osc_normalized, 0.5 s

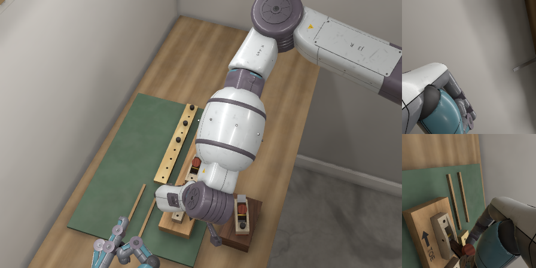R 614 -38 112, 7 -69 -72, 92 32 -22, 9, tips 22 39 153, 24 79 155, 9 56 78. L 603 221 433, 34 -93 17, -94 -34 -1, 0, tips 29 -54 100, 26 -60 154, 8 -54 93. Base. Camera 369 444 1130, 22 -54 -81, -92 -38 1

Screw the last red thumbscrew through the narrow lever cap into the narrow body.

[-0.006, 0.038, -0.050, 0.000, 0.000, 0.000, 1.00, 0.000, 0.000, 0.000, 0.000, 0.000, 0.000, 0.000, 0.000, 0.000, 0.000, 0.000, 0.000, 0.000, 0.000, 0.000, 1.00, 0.000, 0.000, 0.000, 0.000, 0.000, 0.000, 0.000, 0.000, 0.000, 0.000, 0.000, 0.000]
